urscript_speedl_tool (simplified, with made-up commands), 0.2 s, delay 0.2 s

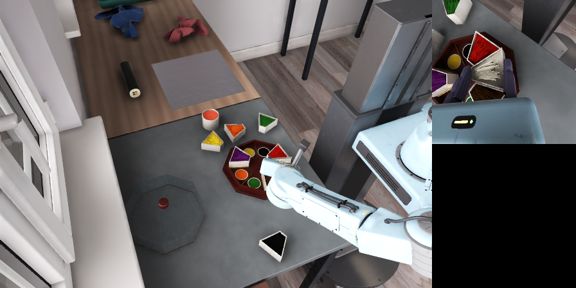R 226 809 605, 26 57 78, 95 0 -31, 57. Base. Camera 865, 0 76 65, 100 -1 0

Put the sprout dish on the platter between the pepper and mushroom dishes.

speedl(in_tool([-0.017, 0.004, 0.013, 0.00, 0.00, 0.00]), a=5)
rq_move(77)
set_base([0.000, 0.000, 0.00])
